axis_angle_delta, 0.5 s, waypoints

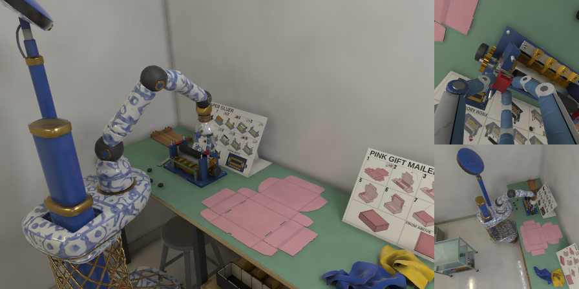R 460 -186 152, -1 1 -100, 26 96 1, 26, tips 0 -28 148, 14 10 148, -15 9 149. Base. Camera -823 -1084 915, 76 49 -43, 52 -85 -6

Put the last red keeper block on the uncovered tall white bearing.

position: -0.4 -0.3 -0.2; rotation: -0.40 -0.68 0.61 1.5; gripper: 2.3; thumb: 0.0 0.2 -0.1; index: 0.0 -0.1 0.0; middle: 0.1 -0.1 -0.1
base: 0.0 0.1 0.0
